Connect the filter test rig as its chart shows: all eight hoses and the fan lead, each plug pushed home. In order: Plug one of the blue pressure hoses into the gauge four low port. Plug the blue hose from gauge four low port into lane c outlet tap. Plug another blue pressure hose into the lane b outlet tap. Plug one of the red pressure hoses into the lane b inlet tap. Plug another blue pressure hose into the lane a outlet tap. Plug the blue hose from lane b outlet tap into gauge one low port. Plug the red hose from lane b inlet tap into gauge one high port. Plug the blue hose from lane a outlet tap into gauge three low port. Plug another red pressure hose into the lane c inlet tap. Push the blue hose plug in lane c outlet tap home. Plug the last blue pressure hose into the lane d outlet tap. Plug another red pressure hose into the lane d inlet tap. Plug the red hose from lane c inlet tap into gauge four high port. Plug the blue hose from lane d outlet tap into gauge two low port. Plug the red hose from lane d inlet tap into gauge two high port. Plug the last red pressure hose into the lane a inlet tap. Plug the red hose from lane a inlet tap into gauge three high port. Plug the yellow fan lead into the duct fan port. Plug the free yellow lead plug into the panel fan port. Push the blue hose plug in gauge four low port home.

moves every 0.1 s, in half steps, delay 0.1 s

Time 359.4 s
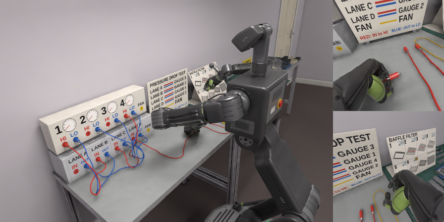C525 R559634621443582490495509599004t517533607i518561608m506543574r490540566l478539559e663593598 L531683559528589536579500438000t518462604i519445606m506457571r490460563l479461557e484614479

L501478499t500497499i500503499m500500497l501499498e498482507
L500464497m500500497r500500497l500500498e496478504
L500456497t500496498i501504498m500500497l500500498e493474501
L500464497m500500497r500499497l500500498
L500482497
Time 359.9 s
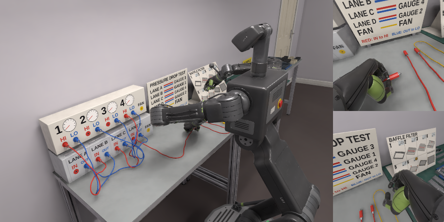C525 R559634621443582490495509599004t517533607i518561608m506543574r490540566l478539559e663593598 L532675559528589536579500438000t518463605i519445607m507457566r490460559l479460553e482609480

Lm500499498l500499498
Lm500499498r499499499
hold
R500500494500494500500 L493488498500492500500
R500502489501484499500 L483470500500482500500m500499499r500499499l500499500
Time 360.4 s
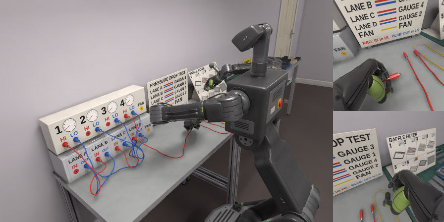C525 R559634620444582489493509599004t517533607i518561608m506543574r490540566l478539559e664593598 L531673559527589536580500440000t518463605i519445607m507456563r490458557l478459551e482608480

R503508483503472497500 L470450498499468501500e498478510
R506512478502460496500 L455434496497456500500e498466513
R506514475503454494500 L444426490497448497500t501495498i501505498r500499499e497468506
R504514475504452496500 L436426478496448496500t501494497i501506497e493466496
R502516473506452497500 L429434465496450496500t501492497i501507497e488472481
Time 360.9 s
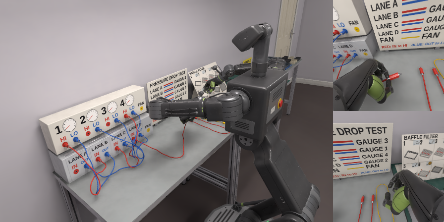C525 R560638614454584472458507590004t517533607i518561608m506543574r490540566l478539559e668592596 L518657557513590542597498476000t518463605i519445607m507455562r490457556l478458551e481600480

R501518472506452497500 L425442453497452494500t501491496i501508496e484474468
R501518472504450499500 L424448443497454494500t501490495i501509495e479472457
R499520470504450499500 L424456434497458494500t501489494i502511494e476478443
R498520469504452499500 L426458427499462493500e477484429
R495522469506452500500 L425464420499464493500e478484419
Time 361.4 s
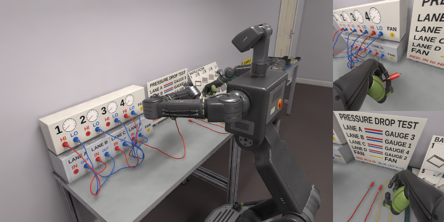C525 R561644607472586458422505563004t517533607i518561608m506543574r490540566l478539559e667593596 L497643541500590543598492517000t518462605i519446607m507455562r490457556l478458551e475594466

R495526469506452500500 L428472414500466494500e484484416
R494526467504452502500 L432472410502470496500t501490495i502509495e487482405
R493526466503452503500 L433476406500472494500t500494497i501506497
R491528464503452503500 L432480405502474493500t500495498i500504498
R490528466503452503500 L431482406504476496500i500505498
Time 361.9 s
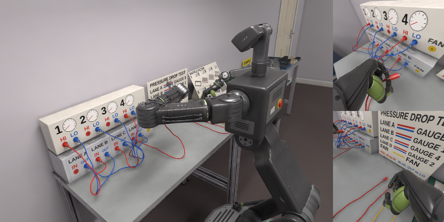C525 R560652598491587452403502522004t517533607i518561608m506543574r490540566l478539559e659597600 L478637517493590543589486543000t518463606i519445607m507455562r490457556l478458551e474591439

R487530466503454503500 L429486405503478497500
R487530466503454503500 L428488406503480497500e529492393
R487532466503454503500 L425490409503480497500e534492399
R488534467501454501500 L422492414506482497500e538496412
R488536467501454501500 L417496418506482497500
